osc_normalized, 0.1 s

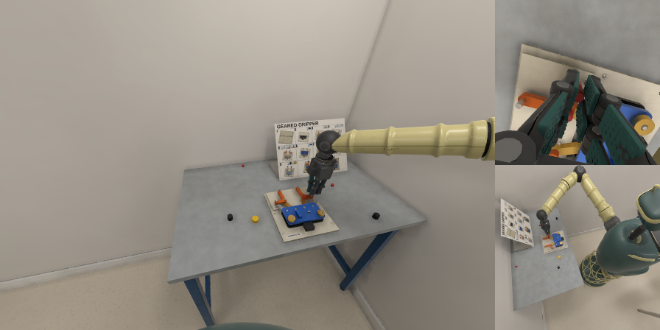R 686 -271 75, 0 0 -100, -97 -26 0, 10. Base. Camera 139 3 576, 82 3 -57, 4 -100 0

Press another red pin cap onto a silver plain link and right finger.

[0.003, 0.002, 0.000, 0.000, 0.000, 0.000, 1.00, 0.000, 0.000, 0.000]
